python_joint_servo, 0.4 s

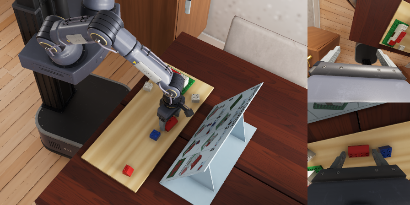R joints 1 51 -8 80 -18 49 25, 559 -256 36, 0 0 -100, -33 -95 0, 80. L joints -10 23 -1 90 -21 72 16, 478 204 247, 0 0 -100, 0 -100 0, 110. Torso joints 468. Base. Camera 797 -1137 1391, -20 56 -81, 93 36 3
right.servo_j([0.024, 0.892, -0.139, 1.388, -0.318, 0.853, 0.433])
right.gripper.move(0.080)
left.servo_j([-0.167, 0.404, -0.009, 1.563, -0.360, 1.253, 0.285])
left.gripper.move(0.110)
torso.move(0.468)
base.move(0.000, 0.000, 0.000)

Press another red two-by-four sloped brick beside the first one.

right.servo_j([0.027, 0.905, -0.140, 1.388, -0.319, 0.839, 0.433])
right.gripper.move(0.072)
